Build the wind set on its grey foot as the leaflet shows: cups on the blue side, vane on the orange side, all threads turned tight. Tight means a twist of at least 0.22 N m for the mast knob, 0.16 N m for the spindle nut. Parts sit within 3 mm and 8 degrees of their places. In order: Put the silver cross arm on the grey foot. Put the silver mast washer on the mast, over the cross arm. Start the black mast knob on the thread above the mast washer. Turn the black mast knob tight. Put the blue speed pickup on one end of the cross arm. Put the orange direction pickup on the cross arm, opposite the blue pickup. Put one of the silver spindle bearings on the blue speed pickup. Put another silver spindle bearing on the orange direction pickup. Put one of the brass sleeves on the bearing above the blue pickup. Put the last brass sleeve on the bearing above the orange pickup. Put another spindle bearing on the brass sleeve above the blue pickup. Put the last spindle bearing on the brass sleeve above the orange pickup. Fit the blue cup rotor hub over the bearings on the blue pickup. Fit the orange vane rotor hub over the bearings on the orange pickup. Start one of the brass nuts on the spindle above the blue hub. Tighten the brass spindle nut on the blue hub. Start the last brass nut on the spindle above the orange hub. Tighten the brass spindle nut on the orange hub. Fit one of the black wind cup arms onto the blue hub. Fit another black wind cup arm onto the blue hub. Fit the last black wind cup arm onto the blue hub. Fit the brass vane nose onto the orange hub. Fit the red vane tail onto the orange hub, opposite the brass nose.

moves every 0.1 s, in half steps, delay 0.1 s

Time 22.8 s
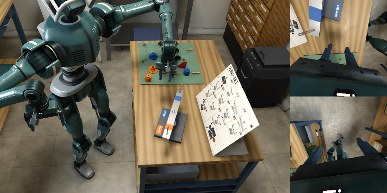C548 R405725409500600500404500473110e336699413 L534756519500600500403500525041e526677590

L479526610
L479528610
L479526610502496500500
L479526610
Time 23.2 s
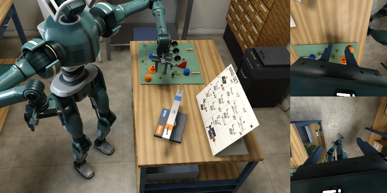C548 R405725410500600500404500473110e336699413 L530761542500600500403500524041e514686613

L477526612502496500500
L477528612
L479526612502496500500
L479526610
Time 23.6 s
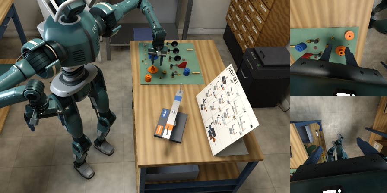C548 R405725410500600500404500473110e336699413 L525766565500600500402500521041e492696631

L477526612502496500500
L477526612
L477526610
L479526610502496498500e396504518
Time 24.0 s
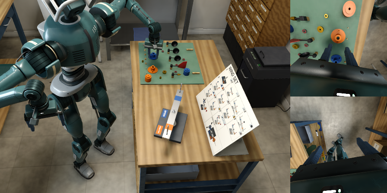C548 R405725410500600500404500473110e336699413 L520772588500600500402500520041e468699639

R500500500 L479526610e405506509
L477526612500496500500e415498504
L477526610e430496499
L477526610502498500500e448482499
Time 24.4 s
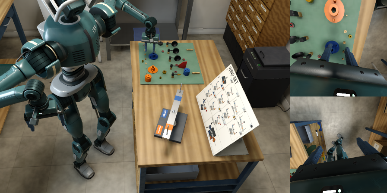C548 R405725410500600500404500473110e336699413 L515777611500600499401500517041e450699640

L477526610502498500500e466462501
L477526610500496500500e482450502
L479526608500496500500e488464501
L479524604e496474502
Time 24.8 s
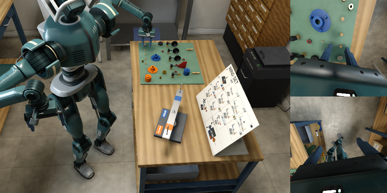C548 R405725410500600500404500473110e337700412 L511783634500600499401500515041e445692640

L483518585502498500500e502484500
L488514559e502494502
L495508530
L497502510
